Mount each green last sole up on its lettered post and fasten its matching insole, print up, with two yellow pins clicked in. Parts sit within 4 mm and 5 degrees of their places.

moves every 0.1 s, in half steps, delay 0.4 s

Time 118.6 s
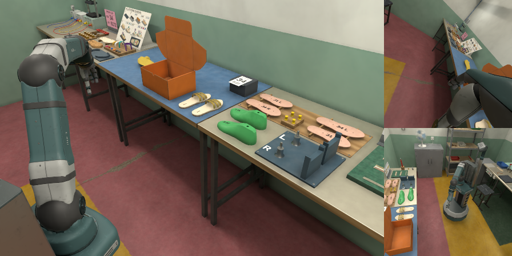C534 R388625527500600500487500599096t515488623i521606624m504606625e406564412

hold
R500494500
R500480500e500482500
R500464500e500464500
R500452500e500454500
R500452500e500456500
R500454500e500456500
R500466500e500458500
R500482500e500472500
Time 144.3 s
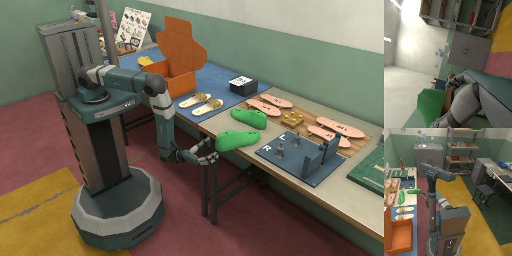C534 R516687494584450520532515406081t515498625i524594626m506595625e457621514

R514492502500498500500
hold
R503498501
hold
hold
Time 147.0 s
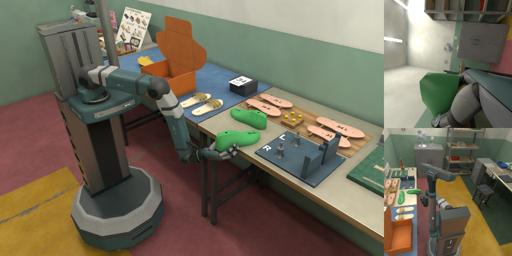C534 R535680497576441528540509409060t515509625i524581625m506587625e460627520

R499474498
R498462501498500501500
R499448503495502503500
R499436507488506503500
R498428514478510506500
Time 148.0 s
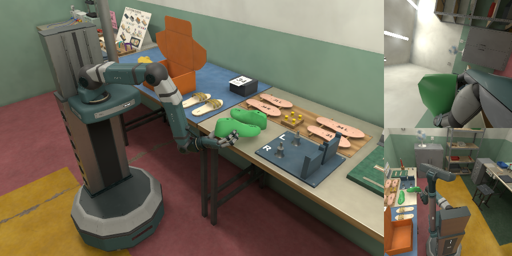C534 R535664499580449530535500406056t512511624i524579625m506585624e459612520

R501456539441520529500
R502468537440518532500
R503484534440516532500
R504494531440514532500
R504498531438512532500
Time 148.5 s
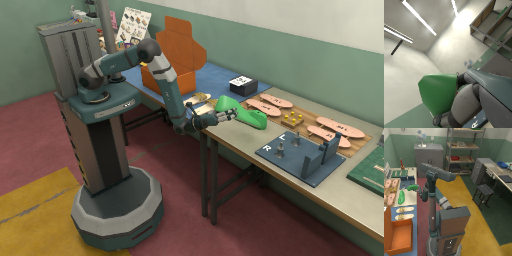C534 R536648509594485530522461411056t514511624i524579625m506584624e453589526

R504496531438510532500
R505498533438508532500
R505500533436504533500
R505500533435502531500
R503500530435500531500
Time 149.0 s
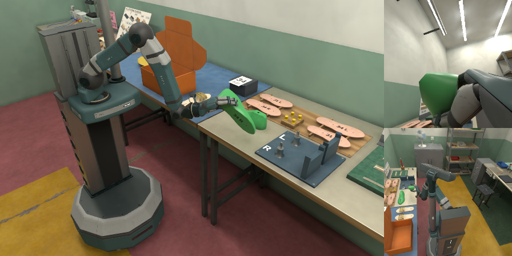C534 R537647516595528513530426440056t516510624i524579625m506584624e447575532

R504500527435498531500
R503498525435496531500
R501498520438494532500
R502498517438490532500t500543488m500482496
R500498513436488533500
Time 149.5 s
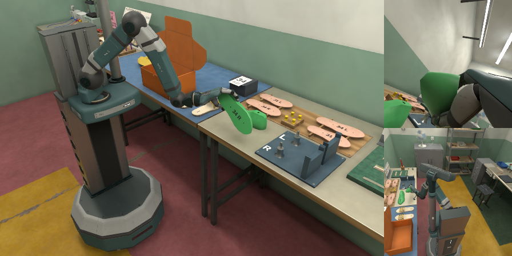C534 R538649523582555485554417487056t518510624i524579625m506583625e440566538

R499498512439486534500
R498498510441484533500
R499496507443482530500
R499498507452482525500
R498498505463484520500t499543488
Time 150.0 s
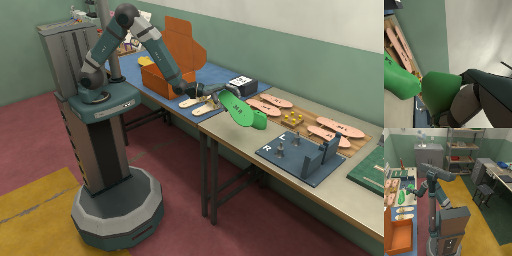C534 R538650526566561456575445535056t518510624i524579625m506583625e434559543

R497498504473488513500
R499498503482492509500
hold
hold
hold
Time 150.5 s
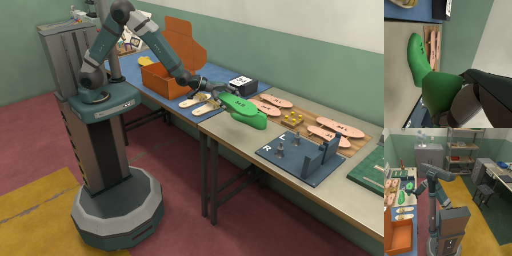C534 R538650527559553440577485562056t517510624i525579625m506583625e429556545

R499496498499500498500
hold
B503500500
R497498499t499543488 B511500500
B522500500
B534500500
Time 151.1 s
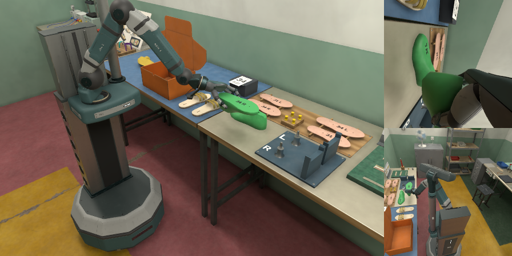C534 R538650527560552438575491565056t517510624i525579625m506584625e429555545

B545500500
B553500500
B560500500
B564500500
B566500500
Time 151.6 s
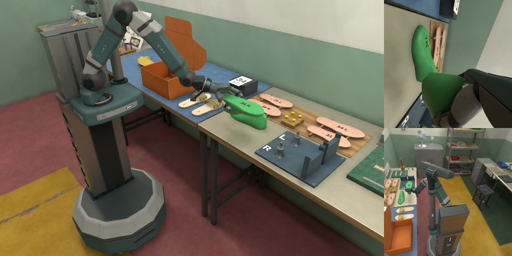C534 R543650521560551438575491565056t515510624i525579625m506584625e434555539

B565500499
B563500499
B558500500
B551500500
B543500500
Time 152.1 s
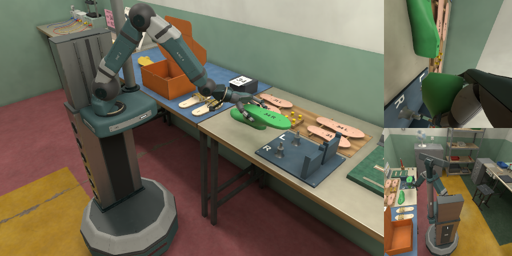C534 R564650496560551438575491565056t515510624i525579625m506584625e455555514

B533500500
B521500500
hold
hold
hold
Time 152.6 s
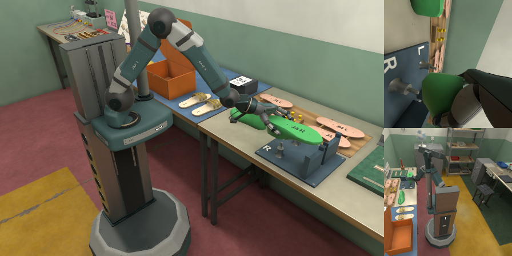C534 R583650473559552438575491565056t515510624i525579625m506584625e474555492

hold
hold
R499502503502502499500
R497506504505502497500
R499514503505502497500t502543489m500480495
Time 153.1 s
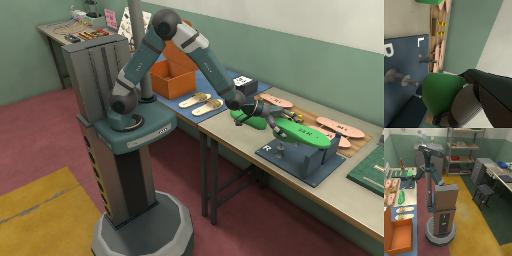C534 R586650470560551438575491565056t515510624i525579625m506584625e477555488

R498518501505502497500
R498516501504502500500
R500512500
R499508498
R497504499499500498500
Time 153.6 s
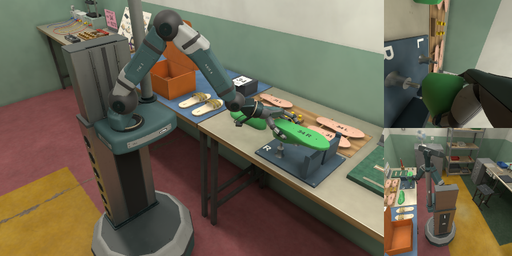C534 R586652470559553439576488564056t515510624i525579625m507584625e479556488

R497500499
Rt503543488
hold
hold
hold
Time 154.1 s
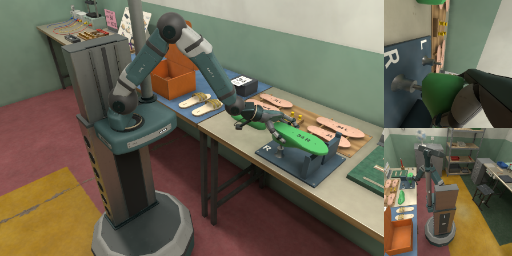C534 R586656470559554440577487563056t515510624i525578625m508584625e481558487

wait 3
R499500498
R497504499
R497510499t504543488
R497516499
R499518498
R499518498
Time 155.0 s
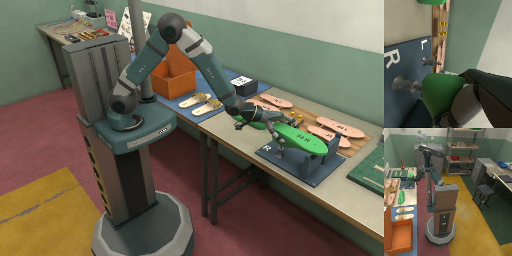C534 R586657470559554440577486563056t515510624i525579625m508584625e481558487

R497512499
R497508499
hold
hold
hold
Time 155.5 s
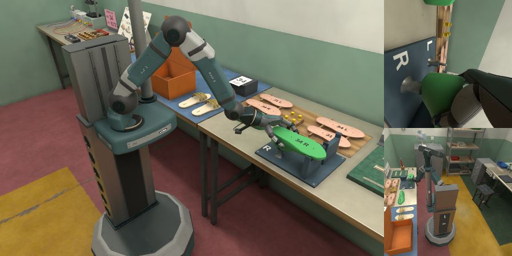C534 R586661470559554440577487563056t516510624i525579625m508584625e484561487

R501500497t501523497i498488498m499490498
Rt500499500i500499500m500499500
Rt500498500i500502500m500502500
Rt500496500i500504500m500504500
Rt500490499i500510500m500510500
R498498501t499488499i499516499m499516499
R496494502t499493500i499512500m499510500
R495486504t499499500i499505500m499501500
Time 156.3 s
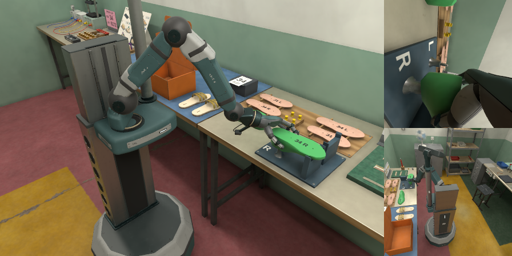C534 R586662470559554440576486563060t516508624i525580625m508585625e485561487

R492476506i499499500m500495500
R490466512501498502500m500495500
R485460520503498505500
R484458532507498510500t500503500i500499500
R485466547513496518500t500507501i500497501m500498500
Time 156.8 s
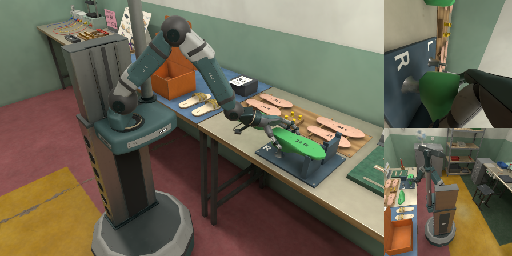C534 R586661470559554440576486563085t515497624i525596625m507599625e484560487

R486474562518496527500t500502500i500498500
R487486578520498537500
R488496590523498542500t500498500m500499500
R490504598521500548500
R490508603520504550500
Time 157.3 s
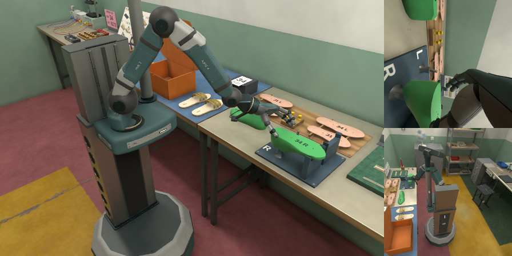C534 R582651478556561444576489564077t515502624i524593625m507594625e474553490

R489510605516506552500
R488510608512506552500
R488512608508508554500
R490514607503510552500
R491514605499510549500
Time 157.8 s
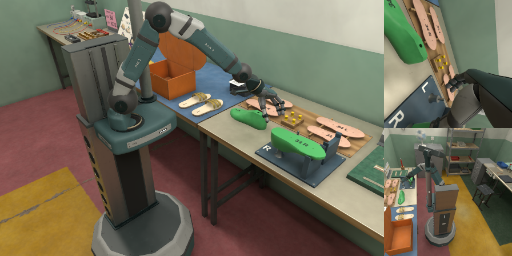C534 R578651499531585457577504564075t515501624i524592625m507592625e472552496

R488514599496512546500
R489512583492510539500
R492510566493508530500
R494506547493506521500
R497504530495504513500
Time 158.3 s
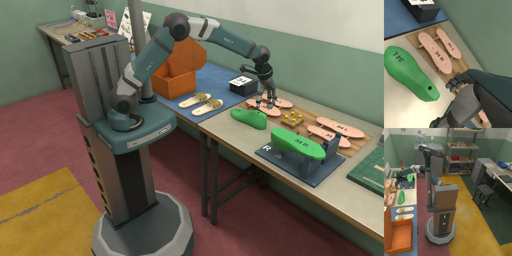C534 R574655527484592464572535560075t515501624i524592625m507592625e486564508

R498502514497502508500
hold
R500500500500500500500
hold
hold
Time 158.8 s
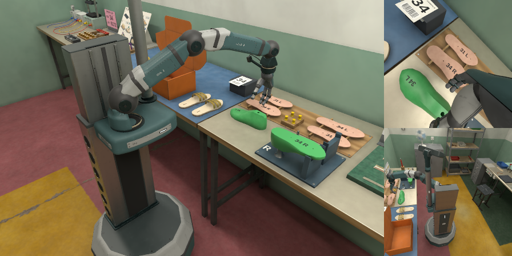C534 R571657545455581462562559551075t515501624i524592625m507592625e497581518

hold
R496510495
R492524493
R488540490
R485554487500502500500
R482556486
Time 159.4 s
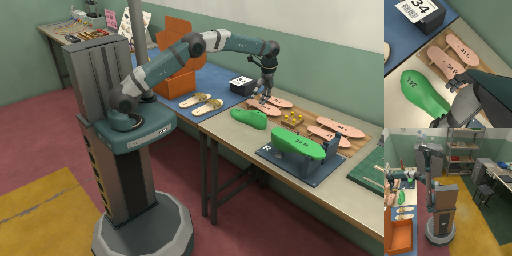C534 R571657546454580462561560551075t515501624i524592625m507592625e498582518

R485550487t500504500i500497500m500496500
R489536492t500505500m500497500
R493524495i500494500m500496500
R496512497t500505500i500494500m500495500
Rt500505500i500499500m499500500
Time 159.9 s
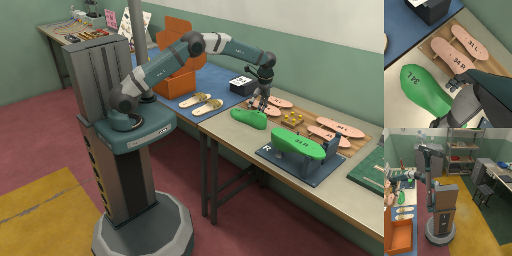C534 R567670543453580462562560550075t515502624i524592625m507592625e498581518

Rm500501500
Rt500504500
Rt500502500i500497500m500498500
Rt500509500i500493501m500494500
Rt501516499i499490500m500491499
